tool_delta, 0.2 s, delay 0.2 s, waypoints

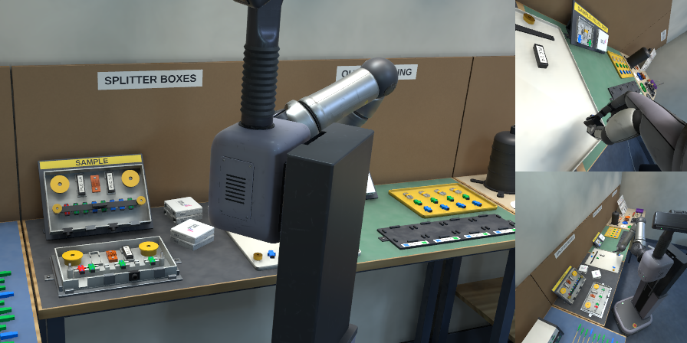R 225 766 1671, 1 100 0, 71 -1 70, 5, tips 13 27 104, 13 53 105, 5 36 59, -8 34 52. Base. Camera 857, 2 36 93, 100 -6 0

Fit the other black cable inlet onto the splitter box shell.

R565474496501500519495t501511496i502487496m500500498r500500499 B500500500
